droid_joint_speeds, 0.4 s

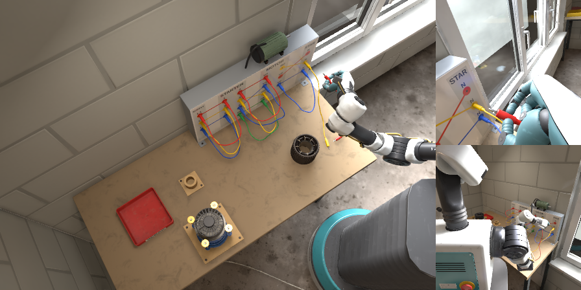R joints 23 15 104 -44 -103 112, 467 -464 256, 60 -41 -69, -52 -85 6, 0, tips 17 35 106, 19 55 108, 7 45 63, -10 43 56, -22 42 51. Torso joints 422. Base. Camera 642 347 1418, 13 -37 -92, -97 -23 -5

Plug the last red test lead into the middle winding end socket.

[0.14, 0.23, -0.18, 1.15, 0.02, 0.71, 1.00, 0.000, 0.000, 0.000, 0.000, 0.000, 0.000, 0.000, 0.000, 0.000, 0.000, 0.000, 0.000, 0.000, 0.000, 0.000, 0.000, 0.000, 0.000, 0.000]
